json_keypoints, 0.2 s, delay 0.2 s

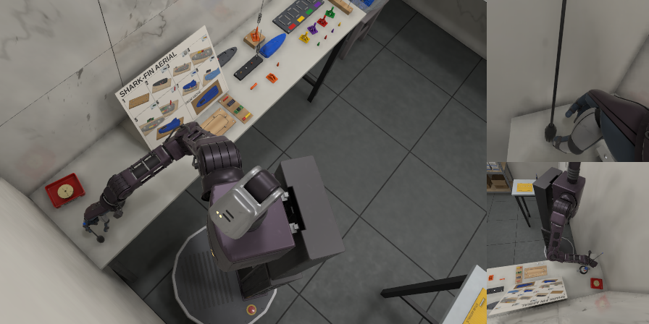R 449 -185 55, 9 49 -87, 99 -17 0, 23, tips 13 15 105, 13 64 105, 5 37 62, -8 34 56, -17 32 50. Base. Camera 206 175 1389, -20 -34 -92, -96 25 12
{"arm": {"points": [438.3, -244.3, 159.0, 427.5, -181.6, 55.0, 469.7, -188.8, 55.1], "thumb": [12.6, 14.9, 104.6], "index": [12.9, 63.9, 104.9], "middle": [5.4, 36.7, 62.2], "ring": [-8.2, 33.7, 55.8], "little": [-17.4, 32.5, 50.3]}, "base": [0.0, 0.0, 0.000]}

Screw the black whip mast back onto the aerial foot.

{"arm": {"points": [441.5, -224.0, 137.2, 433.3, -161.7, 33.3, 470.4, -168.1, 33.3], "thumb": [12.6, 20.9, 104.6], "index": [12.8, 59.8, 104.9], "ring": [-7.6, 33.7, 55.4], "little": [-17.9, 32.6, 49.6]}}
